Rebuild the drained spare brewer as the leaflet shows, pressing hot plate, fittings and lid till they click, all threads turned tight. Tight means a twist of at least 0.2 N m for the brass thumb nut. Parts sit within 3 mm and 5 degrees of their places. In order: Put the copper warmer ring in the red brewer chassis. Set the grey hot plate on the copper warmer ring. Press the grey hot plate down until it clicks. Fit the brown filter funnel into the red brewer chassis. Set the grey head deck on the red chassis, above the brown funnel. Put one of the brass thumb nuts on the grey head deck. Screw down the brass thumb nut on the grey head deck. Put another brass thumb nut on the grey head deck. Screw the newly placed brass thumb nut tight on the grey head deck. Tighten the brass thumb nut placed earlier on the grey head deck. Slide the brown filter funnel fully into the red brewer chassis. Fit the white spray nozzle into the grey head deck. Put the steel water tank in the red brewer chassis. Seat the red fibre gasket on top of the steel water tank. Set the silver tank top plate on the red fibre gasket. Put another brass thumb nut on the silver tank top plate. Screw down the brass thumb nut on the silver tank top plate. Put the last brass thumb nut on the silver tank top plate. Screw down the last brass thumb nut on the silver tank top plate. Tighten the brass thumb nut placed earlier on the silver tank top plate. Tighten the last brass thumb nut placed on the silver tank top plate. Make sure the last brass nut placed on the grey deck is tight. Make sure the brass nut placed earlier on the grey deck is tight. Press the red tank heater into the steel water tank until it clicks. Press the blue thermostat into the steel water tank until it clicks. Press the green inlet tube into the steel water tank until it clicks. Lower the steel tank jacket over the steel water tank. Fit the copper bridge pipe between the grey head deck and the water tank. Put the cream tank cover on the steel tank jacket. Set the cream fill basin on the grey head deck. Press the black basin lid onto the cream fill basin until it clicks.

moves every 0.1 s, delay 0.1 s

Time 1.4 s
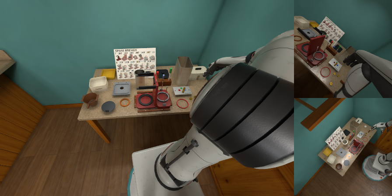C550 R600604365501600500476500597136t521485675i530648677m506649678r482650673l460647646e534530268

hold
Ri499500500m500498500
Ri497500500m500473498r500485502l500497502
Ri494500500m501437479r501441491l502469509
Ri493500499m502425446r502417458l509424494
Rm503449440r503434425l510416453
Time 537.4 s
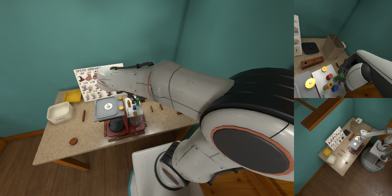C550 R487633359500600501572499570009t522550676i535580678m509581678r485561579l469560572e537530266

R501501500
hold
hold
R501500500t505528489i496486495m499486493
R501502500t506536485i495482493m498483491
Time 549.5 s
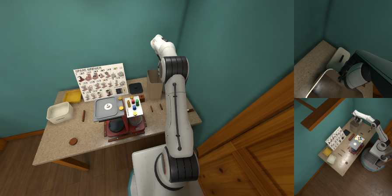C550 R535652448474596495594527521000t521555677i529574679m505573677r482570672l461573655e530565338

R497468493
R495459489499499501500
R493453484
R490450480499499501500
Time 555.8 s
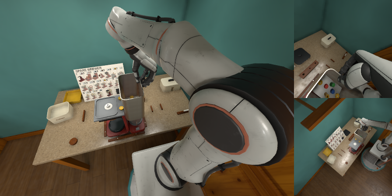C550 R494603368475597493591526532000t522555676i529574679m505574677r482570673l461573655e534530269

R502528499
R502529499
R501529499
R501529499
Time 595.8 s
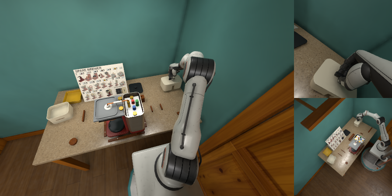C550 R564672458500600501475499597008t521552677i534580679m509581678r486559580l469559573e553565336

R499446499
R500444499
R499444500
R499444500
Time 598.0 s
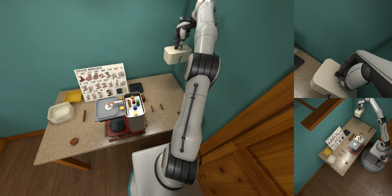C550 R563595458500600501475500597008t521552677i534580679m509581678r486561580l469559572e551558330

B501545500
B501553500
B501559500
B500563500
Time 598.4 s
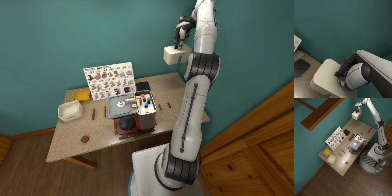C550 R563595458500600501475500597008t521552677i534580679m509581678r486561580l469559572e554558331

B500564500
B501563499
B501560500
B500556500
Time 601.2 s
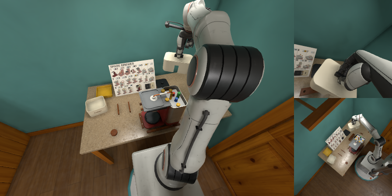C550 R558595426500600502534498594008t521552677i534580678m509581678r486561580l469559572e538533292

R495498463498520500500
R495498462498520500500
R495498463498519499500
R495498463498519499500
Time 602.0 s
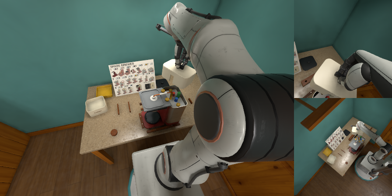C550 R554595394500600502580499560008t521552677i534580678m509581678r486561580l469559572e534530267

R495499464498519499500
R495500465498518500500
R496503471497516500500
R497506477497513500500
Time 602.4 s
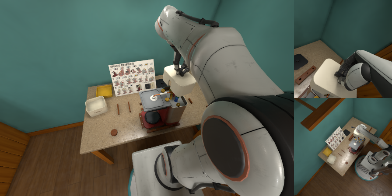C550 R552595379500600503594499535008t521552677i534580678m509581678r486561580l469559572e536530260

R498507485498508500500
R499505492498504500500
R499503497
hold
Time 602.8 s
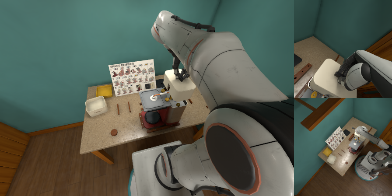C550 R551598373501600501597499525008t521552677i534580678m509581678r486561580l469559572e536531258

hold
hold
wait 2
R501499500
R502500500
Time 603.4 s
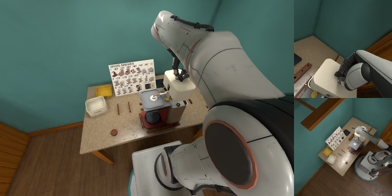C550 R551598373501600500597500525008t521552677i534580678m509581678r486561580l469559572e536531259

hold
hold
hold
R501501501501502500500
R502504501502504499500
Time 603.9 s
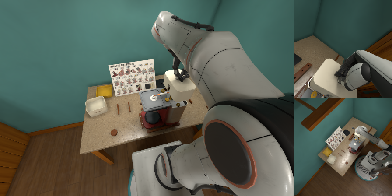C550 R551599374500600500597500525008t521552677i534580678m509581678r486561580l469559572e536531259

R503510501502504499500t506534486m499484492
R503515501502504499500
R502519501
R500519500
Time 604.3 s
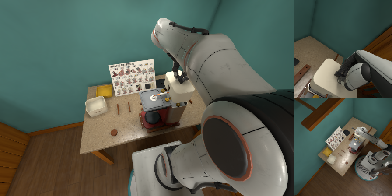C550 R553604375502600503598498519008t522551677i534580678m509581678r486561580l469559572e536530260

R499516499
R498512499
R498509498
R499505499
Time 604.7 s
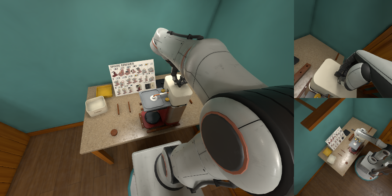C550 R552611375502600503598498519008t522551677i534580678m509581678r486561580l469559572e536530261

hold
hold
hold
R500500499
R500501499499499500500
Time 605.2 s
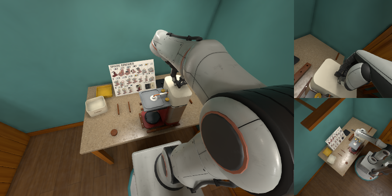C550 R552612374502600503598498519008t522551677i534580678m509581678r486561580l469559572e536530261

R500503500
R500504500
R501504499500500501500
R501503499
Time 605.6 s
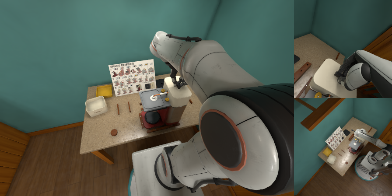C550 R551614374502600502598498520008t522551677i534580678m509581678r486561580l469559572e536530262

R501503500
R500504500
R500504499
R500503499
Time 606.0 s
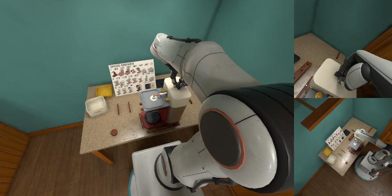C550 R552616374501600502598499520008t522551677i534580678m509581678r486561580l469559572e535530262

R500499500
hold
hold
hold
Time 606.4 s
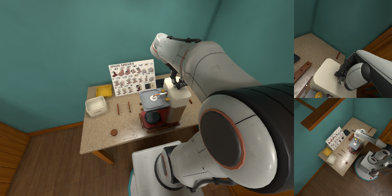C550 R551615374501600502598499520008t522551677i534580678m509581678r486561580l469559572e535530262

hold
hold
R501499499
hold
R501500498
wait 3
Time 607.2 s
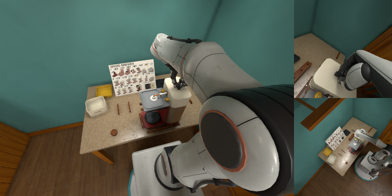C550 R552616374501600502598499520009t522551677i534580678m509581678r486561580l469559572e536530262

Rt503518494i498490496m499492496
Rt499500500i500499500m500499500
Rt500499500i500501500m500501500
Rt500499500i500501500m500501500
Rt500499500i500502500m500502500
Rt500498500i500503500m500503500
Rt500492499i499509499m500508499r500497504l501498504
Rt500491499m500506499r500496505l500498504
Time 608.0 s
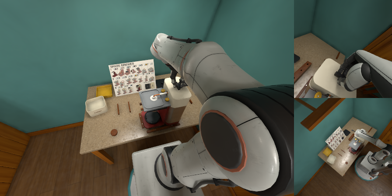C550 R552615374501600502598499520015t522548677i534584679m509585678r486561580l469559572e536530262

Rt500492500i500505500m500503500r500496506l501497508
Rt500498500i500501500r500499508l500499505
R500497500t500501500l500500504
R500493500t500502500r500501505l501500502
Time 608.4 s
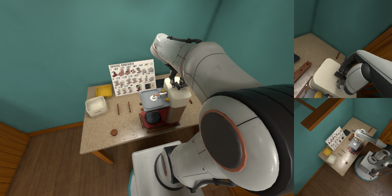C550 R552616374501600502598499520029t522540676i534591678m509590678r486557590l469556580e536530262

R500487500r500500503l501500502
R501480500t500501500r500500502l501500502
R501479500l500500502
R500484500l500499502
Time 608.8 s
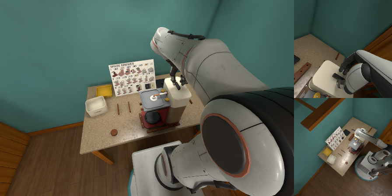C550 R552609374501600502598499520027t522542676i534590678m509590678r486557593l470556583e536530261

R500491500
R500496500
Rl501500500
hold
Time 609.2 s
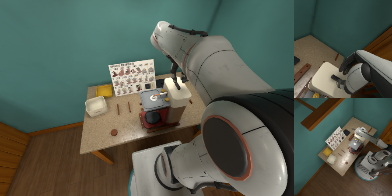C550 R552606374501600502598499520027t522542676i534590678m509590678r486557594l469555585e536530260

hold
R497500500500498500500
R493500500500495500500
R486499501500491500500
R480499502500488500500
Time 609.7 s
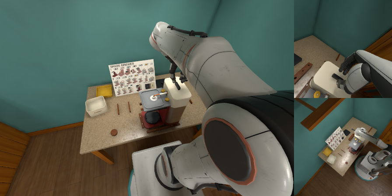C550 R549606374501600502597498525027t522542676i534590678m509590678r486557594l470555585e536531260

R474499502500485500500
R471500502500482500500
R470500503500481501500
R469500503500481501500
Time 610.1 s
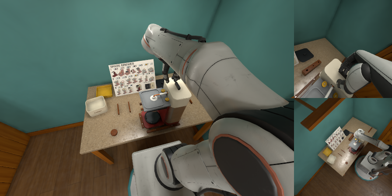C550 R538606375502600502588498547027t522542676i534590678m509590678r486557594l470555585e538531256

R469499503500481501500
R469500503500481501500
R470499503500481502500
R469499503500481502500
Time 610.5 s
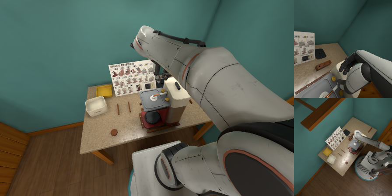C550 R524606377502600501571498570027t522542676i534590678m509590678r486557594l470555585e540531254

R469499503501481502500
R470500503501481501500
R470500503500481501500
R469500503500481502500
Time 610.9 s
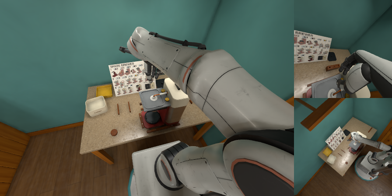C550 R511606378501600501548498588027t522542676i534590678m509590678r486557594l470555585e542532253

R469500504500481502500
R469499503500481501500
R469499503500480501500
R470499504500481502500
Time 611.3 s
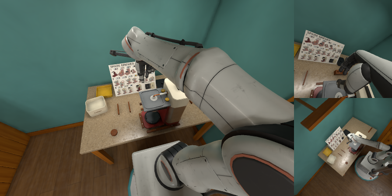C550 R497606379501600501521499598027t522542676i534590678m509590678r486557594l470555585e542531255

R470500504500481502500
R469500503500481502500
R469499503500481502500
R470499504500481502500
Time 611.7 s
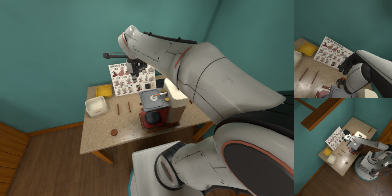C550 R485606381501600500496500600027t522542676i534590678m509590678r486557594l470555585e540531258

R470500504500481502500
R470499504500481502500
R469499503500481502500
R469500503501481502500
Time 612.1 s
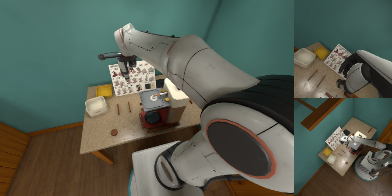C550 R470606382500600500464501593027t522542676i534590678m509590678r486557594l470555585e537530264

R470502504501481502500
R470506504500481501500
R470512504500481501500
R469519503500481502500
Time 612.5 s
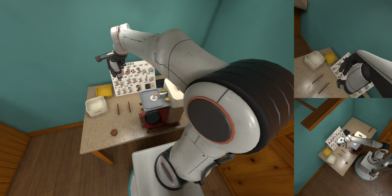C550 R456608384501600500439501579027t522542676i534590678m509590678r486557594l470555585e533530272

R470525503500482502500
R470528503500482502500
R470530503499481502500
R470530504500481502500
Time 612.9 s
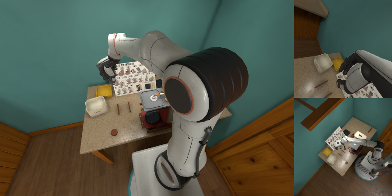C550 R442619385501600500419501559027t522542676i534590678m509590678r486557594l470555585e526532283

R470530504500481502500
R470530503500481502500
R470531503500481502500
R471530503500482502500
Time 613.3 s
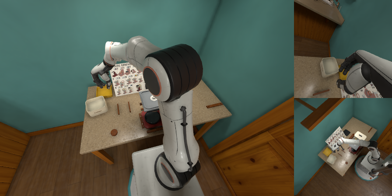C550 R429632386501600500406501534027t522542676i534590678m509590678r486557594l470555585e517537296

R470530503500482501500
R470530503500481501500
R470530502500481502500
R470531503500481502500
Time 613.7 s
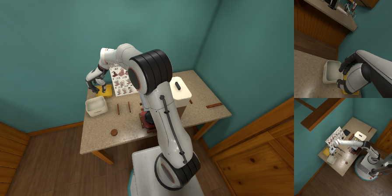C550 R415646388501600500400501505027t522542676i534590678m509590678r486557594l470555585e506546310

R470530503500481502500
R470531503500482501500
R471531503500483501500
R473531503500483501500
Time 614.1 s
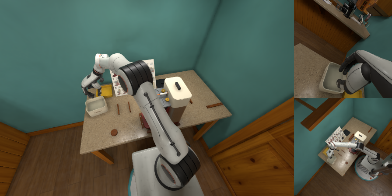C550 R402659389501600500403501477027t522542676i534590678m509590678r486557594l470555585e494561322

R479530502500486501500
R485527501500490502500
R492521500500495502500
R497513500500498501500
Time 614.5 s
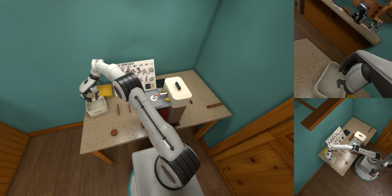C550 R393672390501600500409501459027t522542676i534590678m509590678r486557594l470555585e485580330

R499505500
hold
R501499499
hold
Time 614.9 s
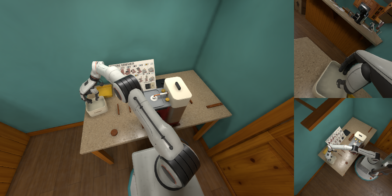C550 R392675390501600500409500458027t522542676i534590678m509590678r486557594l470555585e484584332

hold
Rt499490503i501515501m500507501r500500502
Rt497460502i501548496m500533500r499504521l500499506
Rt498434492i500571483m498566489r496536555l498509541
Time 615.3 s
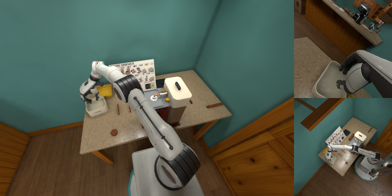C550 R392675390500600500409500458042t521535678i534601679m509595678r486557596l470555585e484584332

Rt501425473i497567473m497576475r491591557l491558563
Rt501448473i495539479m497556473r497617522l485614528
Ri496521485r501581493l487604489
Rt503490491m499510492r504533488l494558468
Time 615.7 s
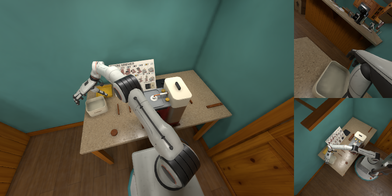C550 R392675390500600500409500458136t519453656i531678653m506680653r480665655l457646643e484584332

Rt501497496r502512493l501517483
Rl502507491
Rt500502500i500497503m500497503r500500502l503498502
R502503499t500509505i500491509m500491509r500491510l503492510
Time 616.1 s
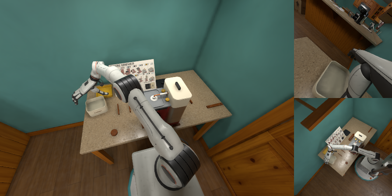C550 R392675390500600500409500458136t521447649i530685648m506685649r483685644l456679616e484584332

R502507499t500511511i500487513m500488513r500487512l503490511
R502514499t500513512i500488512m500488512r500487512l503491510
R502517499501500501500i500497502m500498501r500495504l501496504
R502518499t500505503i500496501m500497500r500496503l501496504
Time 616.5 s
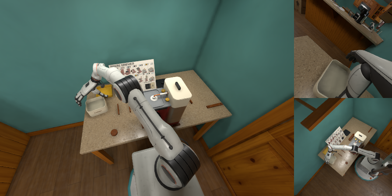C550 R393679390500600500409500458136t521461662i530671662m506672663r483670659l460668630e483585332

R501515499t500496498i500497503m500497503
R501514499t500499499i500497503m500496504
R501512499i500497503m500496504
R501507499t500503501
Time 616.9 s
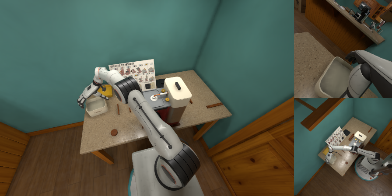C550 R393687390500600500409500458136t521462662i530668664m506669665r483668660l461663634e483588333

R501504499m500499501
R501502499
hold
hold
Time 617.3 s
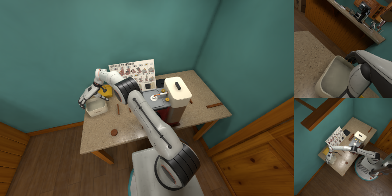C550 R392689390500600500409500458136t521464663i529666665m506667666r483668660l461663634e482589333

Rt500499500
Rt500504502i500495502m500497501
Rt500495498i500501500m499500500
R502498499t500500499
Rt500504502i500499501m500499500
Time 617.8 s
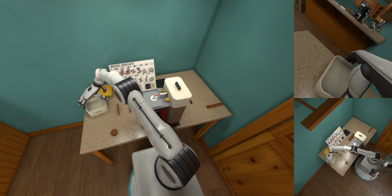C550 R392689390500600500409500458136t522465664i529664666m506666667r483668660l461663634e482589333

Rt500516507i500491503m500495501
Rt500501500i500501500m500501500
Rt500496497i500505498m500503499
hold
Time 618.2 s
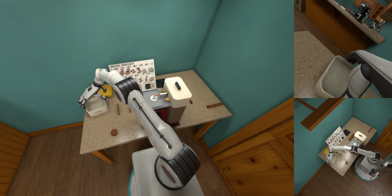C550 R393689390500600500409500458136t522473667i529661667m505664667r483668660l461663634e483588333

Rt500502503i500495504m500496504r500496504l499494505
Rm500495504
Rt500504503i500493505m500495504r499495504l500494505
Rt500503501i500493504m500494503r499494504l500494504
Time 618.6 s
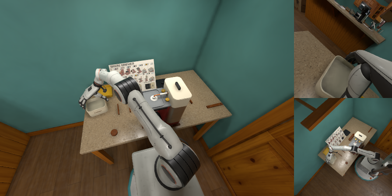C550 R393689390500600500409500458136t521470667i529662669m505663669r483665663l460657639e483588333

Ri500493504m500495504r500494504l500490506
Rt500503502i500498501m500495504r500495503l500492505
Rt500503502m500495503r500495503
Rt500503502m500494503r500495503
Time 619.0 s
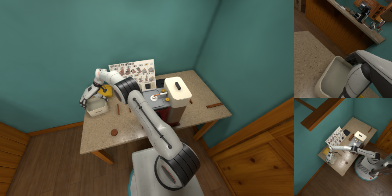C550 R393689390500600500409500458136t521473669i529655673m505657674r482658668l460647646e483588333

Rt500505503m500494503r500495503
Rt500505503m500495502r500495503
Rt500508502i500495502m500498500l500501500
Rt500518504i500490504m500496500r500497501
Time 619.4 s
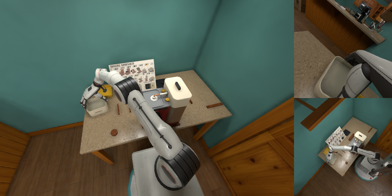C550 R393689390500600501409500458136t521476671i529656673m505652677r482653671l460646647e483588333

Rt500525505i500487504m500493500r500494501
Rm500491501
Rt498520503i500485504m501489501
Rt497519503r501493502
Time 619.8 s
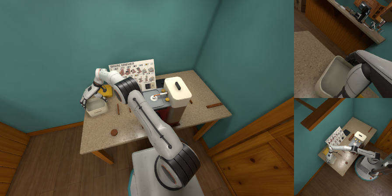C550 R393688390500600501409500458136t523482673i529656673m505654676r482654671l461644647e482588333

Rt496518503
hold
hold
R502497499
R502492499
